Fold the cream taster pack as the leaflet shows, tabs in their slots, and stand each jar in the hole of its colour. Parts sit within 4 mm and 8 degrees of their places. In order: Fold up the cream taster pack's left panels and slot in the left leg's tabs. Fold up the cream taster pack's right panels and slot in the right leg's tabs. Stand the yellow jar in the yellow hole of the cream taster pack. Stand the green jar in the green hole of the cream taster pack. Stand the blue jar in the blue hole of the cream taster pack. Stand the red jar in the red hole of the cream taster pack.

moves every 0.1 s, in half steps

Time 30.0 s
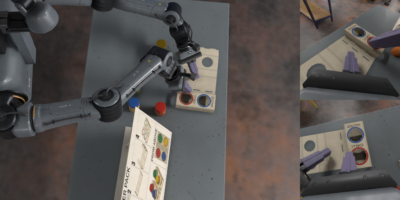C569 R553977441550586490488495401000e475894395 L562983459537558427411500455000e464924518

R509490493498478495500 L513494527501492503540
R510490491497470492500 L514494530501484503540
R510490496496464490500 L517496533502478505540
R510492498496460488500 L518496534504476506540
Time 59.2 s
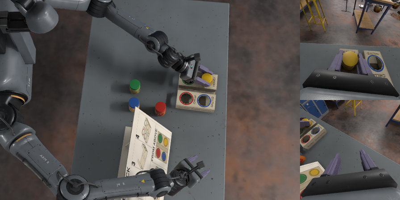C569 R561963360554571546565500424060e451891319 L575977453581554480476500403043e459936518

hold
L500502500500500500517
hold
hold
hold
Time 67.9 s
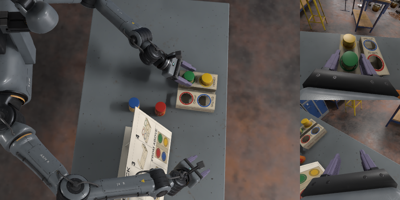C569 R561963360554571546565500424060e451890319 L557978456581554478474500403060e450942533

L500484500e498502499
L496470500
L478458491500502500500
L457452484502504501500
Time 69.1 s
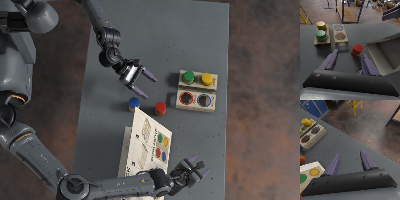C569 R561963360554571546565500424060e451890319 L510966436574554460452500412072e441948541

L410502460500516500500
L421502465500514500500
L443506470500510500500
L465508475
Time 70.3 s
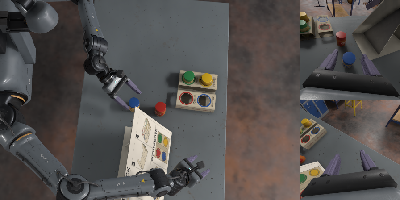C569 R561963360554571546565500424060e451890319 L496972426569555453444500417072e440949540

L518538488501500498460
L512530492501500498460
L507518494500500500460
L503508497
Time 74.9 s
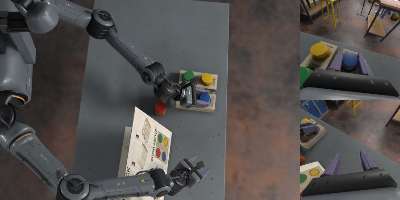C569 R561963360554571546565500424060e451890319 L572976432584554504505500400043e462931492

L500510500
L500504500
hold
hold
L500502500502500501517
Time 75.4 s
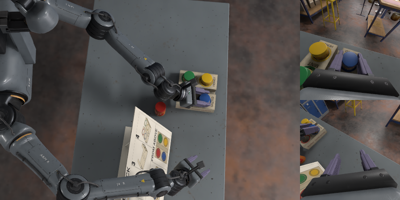C569 R561963360554571546565500424060e451890319 L572977432584554504505500400043e462931491

hold
hold
hold
hold
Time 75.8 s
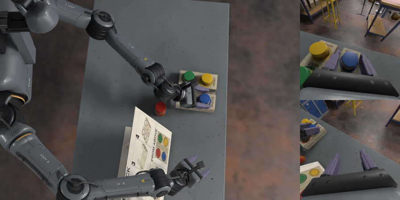C569 R561963360554571546565500424060e451890319 L572977432584554505505501400060e462931491

hold
L500490500
L497476501
L487464499498502499500
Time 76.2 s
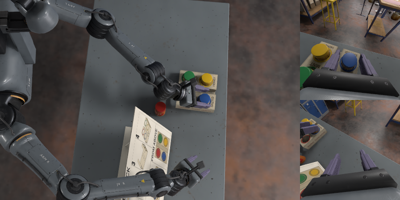C569 R561963360554571546565500424060e451890319 L572974432584554504505500400060e462931492

L471454497500506500500
L447460493500512500500
L422474489500522500500
L406488487499530502512e475540581
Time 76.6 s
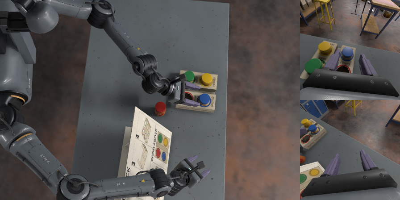C569 R561963360554571546565500424060e451890319 L558966430584554493492500400060e462934505

L400496486499534502500e470540576
L398502483500536500500e470534572
L400502484500538500500
L403500483500536500500
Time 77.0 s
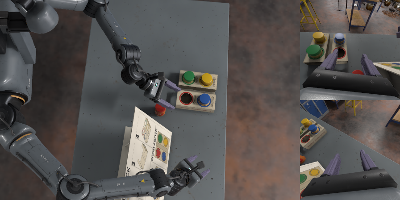C569 R561963360554571546565500424060e451890319 L536966427579554471465500406072e455941521

L411502484500532500500
L428506485499526502500
L452508486499518502500
L473510491500510500500
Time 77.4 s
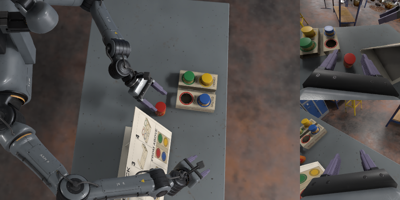C569 R561963360554571546565500424060e451890319 L522967424573554458450500413072e451944529

hold
hold
L501500498
hold
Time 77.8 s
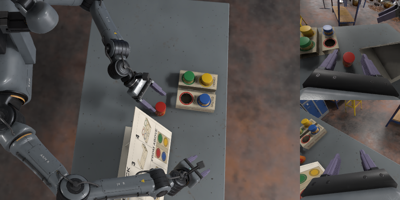C569 R561963360554571546565500424060e451890319 L521967423573554458450500414072e450944530

L503508497
L512524492
L518534488
L519538486
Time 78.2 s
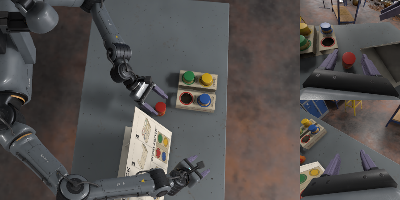C569 R561963360554571546565500424060e451890319 L524973421573554458450500414072e451944528

L516536492500500500460
L510526496500500500460
L505512498500500500460
L501504498
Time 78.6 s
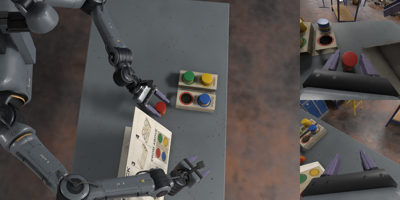C569 R561963360554571546565500424060e451890319 L526978420572554458450500414053e451944526

L500500500500500500460
L500500500500500500460
L500500500500500500490
L500500500500500500490
L500500500500500500490
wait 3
L500480500
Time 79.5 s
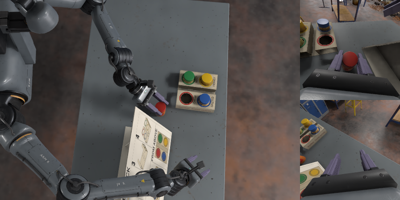C569 R561963360554571546565500424060e451890319 L526977420572554458450500414043e451944526

L504460502500498500500
L520444509500494500500e506496492
L539438516500492500500
L563456526500490500500
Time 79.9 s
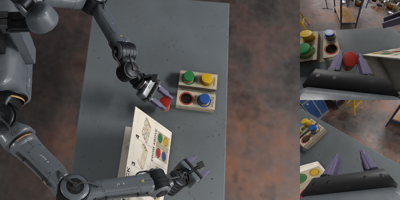C569 R561963360554571546565500424060e451890319 L532965423574554461454500411043e453943525

L582478537500488500500
L584494537500490500500
L575500534500490500500
L556502526500492500500
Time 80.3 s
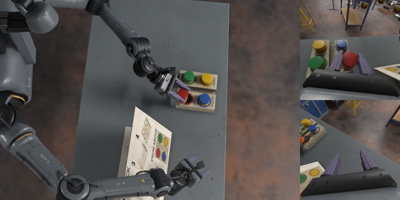C569 R561963360554571546565500424060e451890319 L550965431577555467461500408043e457938522

L539504516
L520504509501498498500
hold
hold
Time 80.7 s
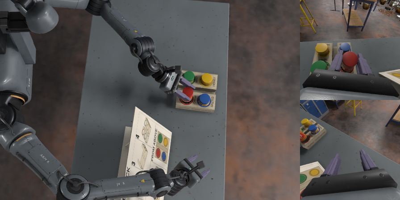C569 R561963360554571546565500424060e451890319 L553965432578554468462500408043e458937521

L499508502
L501516503
L501520503
L500522500
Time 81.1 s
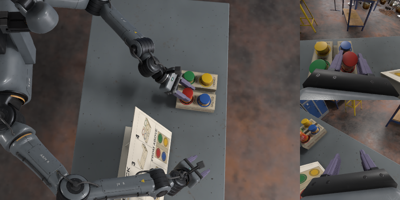C569 R561963360554571546565500424060e451890319 L554969433578554468462501408043e457937522

L498528499
L498530499
L500530500
L500526500
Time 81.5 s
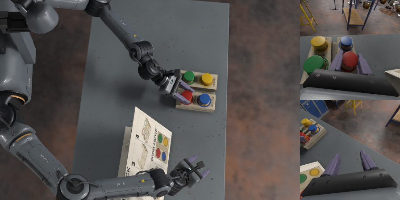C569 R561963360554571546565500424060e451890319 L553975433578554468462500407043e456939521

L500518500
L500510500
hold
hold
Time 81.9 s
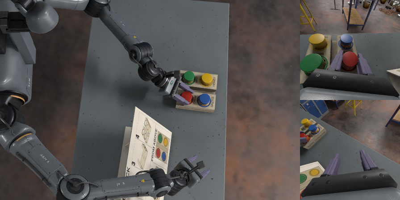C569 R561963360554571546565500424060e451890319 L553977432578554468462500408043e456940521

L500500500499500502517
hold
hold
hold
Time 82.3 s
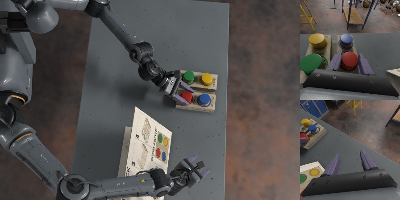C569 R561963360554571546565500424060e451890319 L553977432577555468462500408049e456940521

hold
hold
L500498500
L499486502
L497466503
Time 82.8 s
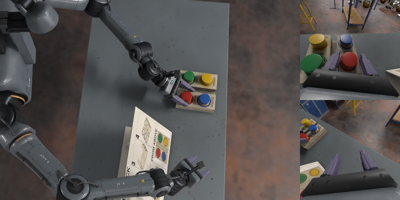C569 R561963360554571546565500424060e451890319 L553977432577555468462500408060e456939521

L487436505e499494513
L476410510500500500534
L465404516
L457408519
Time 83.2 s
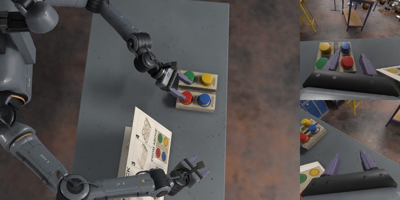C569 R561963360554571546565500424060e451890319 L548958435577555468462500408060e456937525

L461428516
L471450512
L484474506
hold
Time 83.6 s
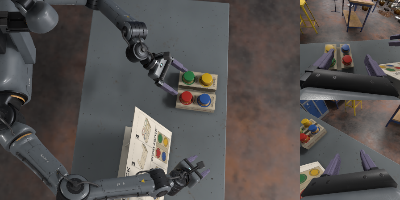C569 R561963360554571546565500424060e451890319 L541947437577554468462500408094e456937527

hold
hold
hold
hold
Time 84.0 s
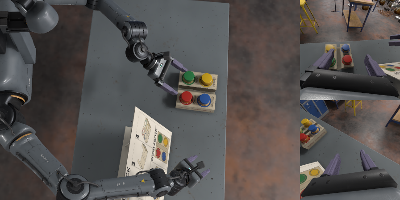C569 R561963360554571546565500424060e451890319 L541947437577555468462500408094e456937527

hold
hold
hold
hold
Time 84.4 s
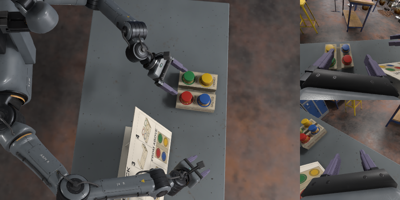C569 R561963360554571546565500424060e451890319 L541947437577555468462500408094e456937527

done
